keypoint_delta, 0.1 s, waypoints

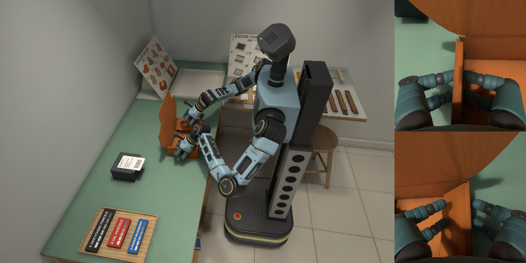R -106 978 1116, -65 76 -3, 16 17 97, 39, tips 19 -29 115, 19 27 115, -19 28 115, -19 -28 114. L -140 1009 902, -61 80 2, 12 7 99, 3, tips 19 9 106, 19 -10 107, -19 -10 108, -19 9 107. Base. Camera 1027, -2 68 73, 100 3 0

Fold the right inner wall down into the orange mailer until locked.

R496513491505512534503492526t500502498i500498498m500497497r500505497 L501509498497498498497498507t500492493i500516485m500516485r500486487
